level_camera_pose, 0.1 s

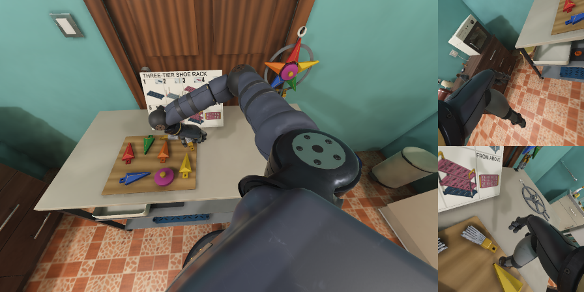R -122 548 448, 1 100 0, 90 -1 44, 71, tips 15 4 124, 24 90 125, 6 90 125, -10 40 66, -22 39 59. L -464 436 -180, 0 100 0, 76 0 -65, 96, tips 15 12 123, 21 -106 124, 4 -106 125, -13 -107 122, -28 -104 102. Base. Head -49 52. Camera 625, 0 79 61, 100 0 0
R470637362501600500590499544071t500500500i500500500m500500500r500500500l500500500 L384609205500600500576500435096t500500500i500500500m500500500r500500500l500500500 B500500500 E500500

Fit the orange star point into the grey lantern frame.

R456637360500600500595500532071l501500500
